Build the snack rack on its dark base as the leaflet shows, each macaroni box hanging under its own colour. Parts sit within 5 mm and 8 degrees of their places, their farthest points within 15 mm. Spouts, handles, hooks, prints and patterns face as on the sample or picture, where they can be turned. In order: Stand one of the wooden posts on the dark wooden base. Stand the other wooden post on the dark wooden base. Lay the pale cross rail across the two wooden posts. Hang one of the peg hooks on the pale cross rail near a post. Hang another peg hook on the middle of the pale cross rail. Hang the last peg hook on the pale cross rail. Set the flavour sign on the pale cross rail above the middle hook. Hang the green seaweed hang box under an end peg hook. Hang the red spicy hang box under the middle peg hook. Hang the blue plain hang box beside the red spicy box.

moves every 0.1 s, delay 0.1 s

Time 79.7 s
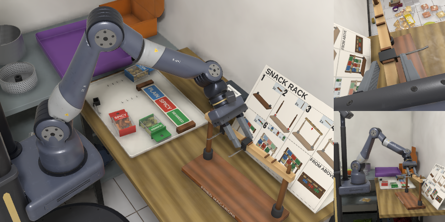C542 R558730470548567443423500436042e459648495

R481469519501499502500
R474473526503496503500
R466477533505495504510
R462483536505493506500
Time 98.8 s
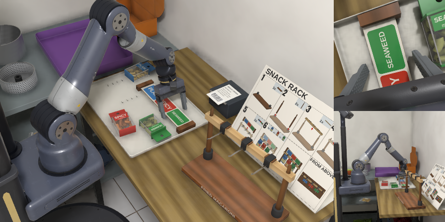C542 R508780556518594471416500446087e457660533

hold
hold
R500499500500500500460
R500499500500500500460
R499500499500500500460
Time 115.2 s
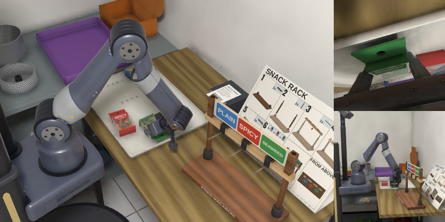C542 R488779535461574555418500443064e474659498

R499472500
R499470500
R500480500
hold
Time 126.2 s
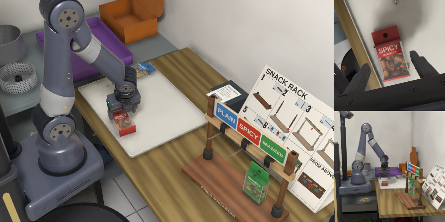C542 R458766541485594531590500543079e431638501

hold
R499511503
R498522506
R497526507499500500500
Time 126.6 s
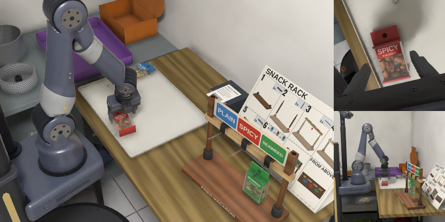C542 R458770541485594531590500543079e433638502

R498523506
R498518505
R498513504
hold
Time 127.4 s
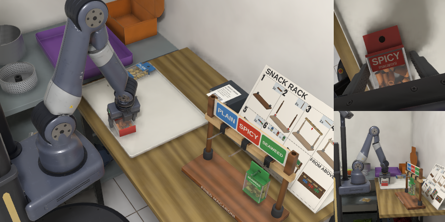C542 R457780545485594530590501543079e445644512

hold
R500500500500500500497
hold
R500500500500500500497
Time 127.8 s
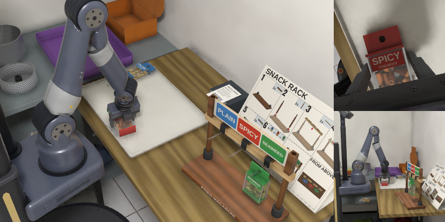C542 R457780544485594530590501543072e445644512

hold
R500499500500500500497
hold
R500500499501500500497
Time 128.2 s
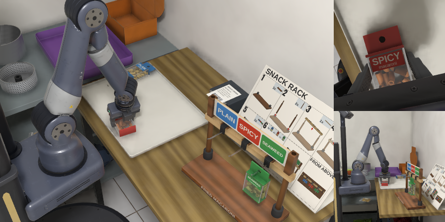C542 R457780545485594530590501543066e445644512

hold
hold
R500495499
R499486499499500500497
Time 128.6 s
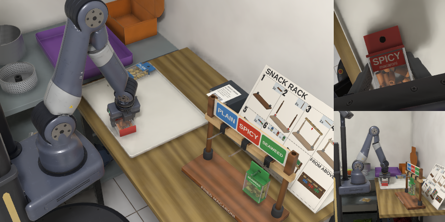C542 R457780544485594531590501543064e445644512

R499476500
R500469500
R500474499
R500488499
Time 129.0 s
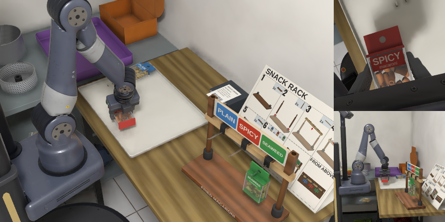C542 R457769544485594530590501543064e435639505

R500497500
hold
hold
R506493494505504501500
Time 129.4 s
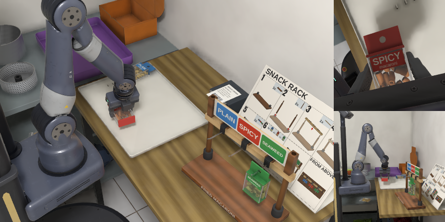C542 R457768544485594530590501543064e432638503

R512486486509508501500
R518483477511510501500
R521483470512511501500
R523484465513512499500
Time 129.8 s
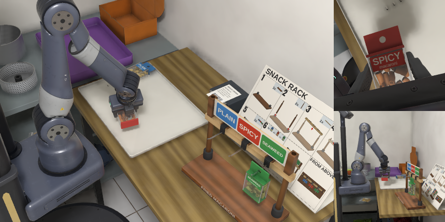C542 R463762537488589544595497532064e430637497

R522484461513512497500
R521485461512512496500
R521486460512513496500
R520486461512512496500
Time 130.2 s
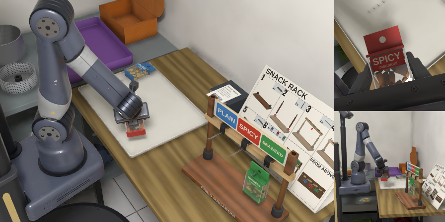C542 R472755521501579562599489512064e428636489

R521486461513512496500
R521487464513512496500
R522487466513512495500
R524487468513511495500
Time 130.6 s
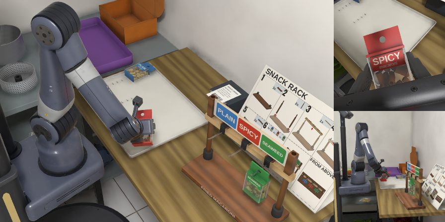C542 R481749504519564574598482491064e431637481

R525488469513511496500
R526489470514511496500
R527489471514511496500
R529490471515510495500
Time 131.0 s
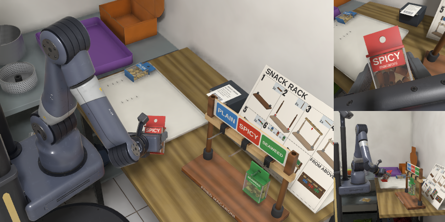C542 R492744490535546581594480471064e439641469

R530491472515509495500
R532492472515510495500
R532492472515510495500
R533494472515509494500
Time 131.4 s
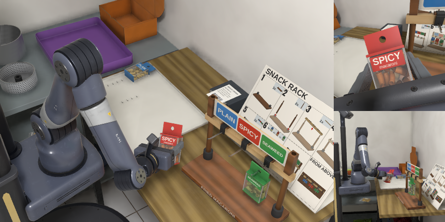C542 R506740478550525583587482453064e447648457

R533496474515509494500
R534497475515509494500
R534498476515508494500
R533500477515508494500
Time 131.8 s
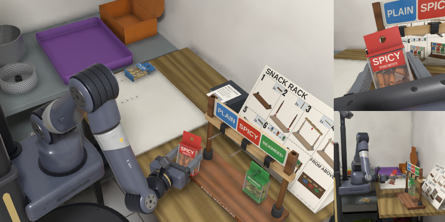C542 R520738466561502579578487439064e457659446

R533502479515508493500
R533504481515508493500
R533505484515507493500
R529506489514506494500
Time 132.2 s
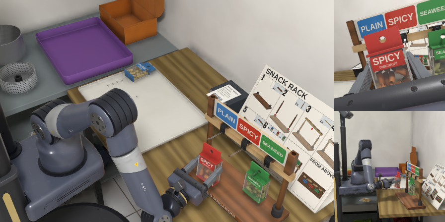C542 R535740457569478569570495429064e468673440

R523505493511505495500
R513503498506503497500
R504501500
R500499501
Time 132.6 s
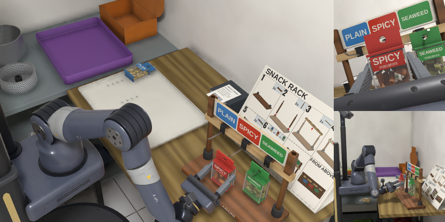C542 R543742454570465562566500425064e476684439

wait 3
R499499501
hold
R499499501
hold
hold
R503500505500501500500
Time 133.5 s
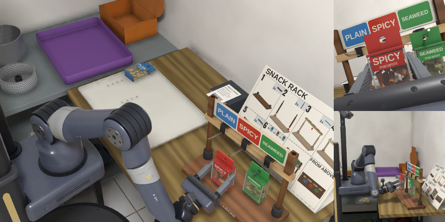C542 R543741454571465562566500425064e476684439

R507500508
R508501509
R506501507
R506503507
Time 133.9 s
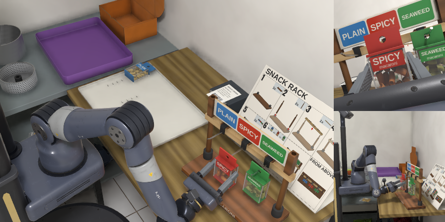C542 R546742457571465561565500424064e477684441

R507504507
R509503508
R510501509
R510500509
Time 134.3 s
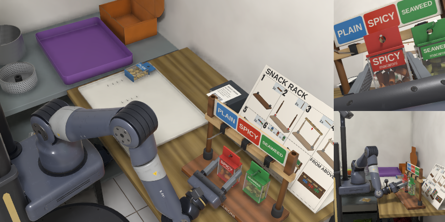C542 R549743460571465561565500424064e480686443

R508501508
R504503506
R502504502
hold
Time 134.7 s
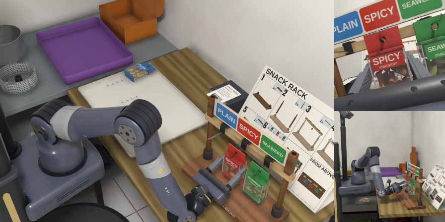C542 R553744463571465561565500424064e482687446

hold
hold
R499499501500500500511
hold
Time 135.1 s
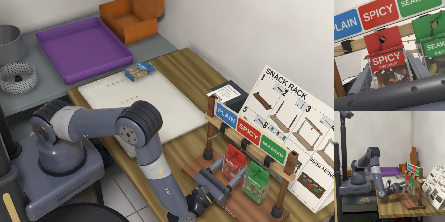C542 R553745463571465561565500424064e483688446

hold
hold
R494498496
R485495488
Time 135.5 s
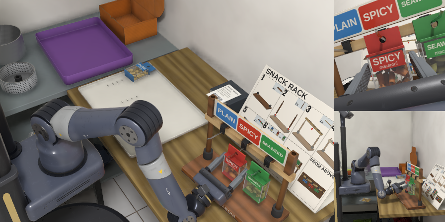C542 R553745463571465561565500424075e483687446

R478492482
R475491480
R478481484498501500500
R485465493494503501500
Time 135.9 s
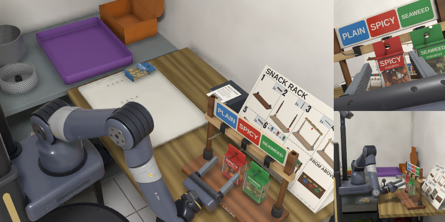C542 R544742455572465561565500424075e477684441

R493454505491504502497
R499452515490505503500
R503454522491506503500
R504455527491507504500
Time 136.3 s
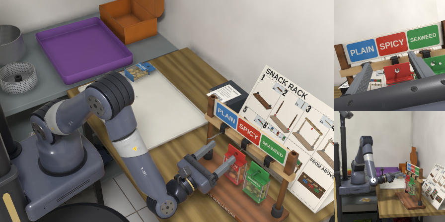C542 R542722458577476559560492420072e466665447

R504459531491508505500
R503462534491508505500
R502466538492509505500
R501471540493510507500
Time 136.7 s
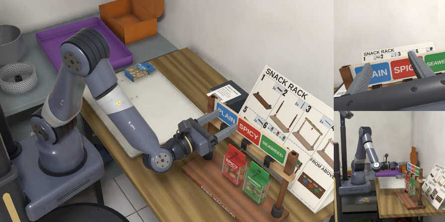C542 R543705472585489552551485415072e450647466

R500477543495510509500
R499484547497511510500
R499493549498510513500
R499502549499508515500
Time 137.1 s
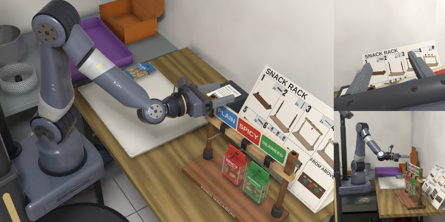C542 R544696491592504538539486409072e431637483

R497511549501506516500
R496517550501505517500
R495520550500503517500
R493521550500501517500
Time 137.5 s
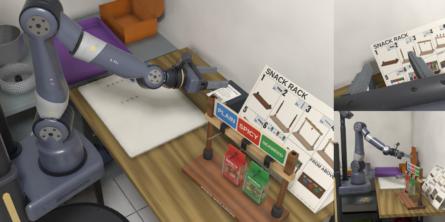C542 R543701513592526530533495406072e421635489

R492523549500500516500
R489524548499499515500
R487524548498498515500
R484523549498498515500
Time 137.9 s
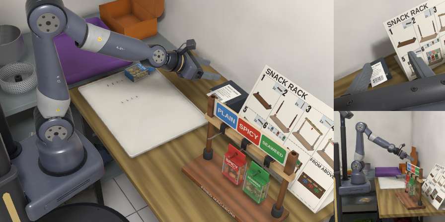C542 R539711534583547530533502406072e423636492

R481523548498497514500
R479524547497496513500
R478523546496496513500
R476522545496496513500
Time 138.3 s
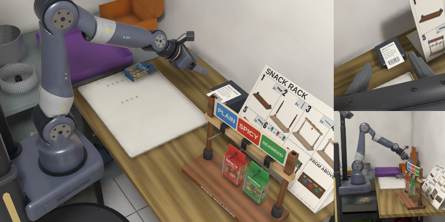C542 R531721555570565531536505407072e428637498

R474521544496496512500
R472520542496495511500
R471520541496495511500
R469520539496495510500
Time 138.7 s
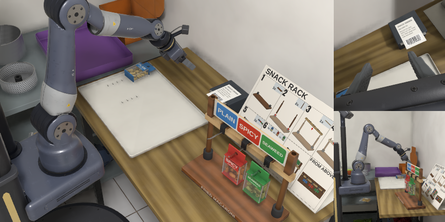C542 R519730574555578530541505409072e433639507

R468520538495495510500
R465520538494495510500
R464519536494495509500
R463519534495494509500
